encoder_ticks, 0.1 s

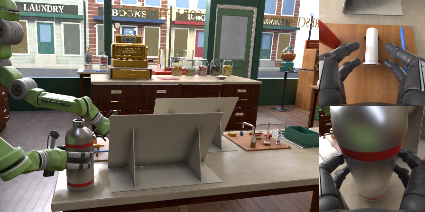R joints 38 -18 57 40 114 -117 27, 498 -221 110, 49 84 -25, 86 -50 0, 86, tips 18 -52 148, 18 50 147, -18 49 147, -18 -51 147. L joints -14 -24 65 44 -11 -54 142, 616 144 39, 69 15 -71, 21 -98 0, 47, tips 19 32 146, 18 -31 147, -18 -31 146, -18 31 146. Torso joints 715. Base. Camera 737 -1151 493, 4 98 -21, 100 -3 3
2484,1843,2699,2502,3339,718,2350,86,18,-52,148,18,50,147,-18,49,147,-18,-51,147,1889,1776,2792,2547,1921,1434,3661,47,19,32,146,18,-31,147,-18,-31,146,-18,31,146,715,0,0,2048

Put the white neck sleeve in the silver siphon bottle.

2484,1843,2699,2502,3340,718,2349,71,18,-29,146,18,11,141,-18,11,141,-18,-11,141,1889,1776,2793,2548,1921,1434,3661,33,19,24,146,18,-22,147,-18,-23,146,-18,23,146,715,0,0,2048
